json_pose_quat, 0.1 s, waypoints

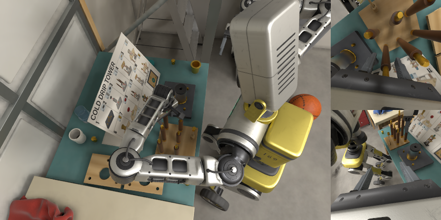R 230 -263 259, -14 78 -61, 99 16 -1, 76. L 351 97 129, 0 0 -100, 34 94 0, 52. Base. Camera 112 405 971, 28 -36 -89, -85 -53 -5
{"right": {"position": [0.230, -0.263, 0.259], "rotation": [0.339, -0.581, -0.684, -0.282], "gripper": 0.076}, "left": {"position": [0.351, 0.097, 0.129], "rotation": [0.000, -0.173, -0.985, 0.000], "gripper": 0.052}, "base": [0.000, 0.000, 0.000]}

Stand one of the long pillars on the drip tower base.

{"right": {"position": [0.230, -0.263, 0.258], "rotation": [0.339, -0.579, -0.684, -0.285]}, "left": {"position": [0.351, 0.097, 0.130], "rotation": [-0.002, -0.173, -0.985, 0.001]}, "base": [-0.001, 0.000, 0.000]}
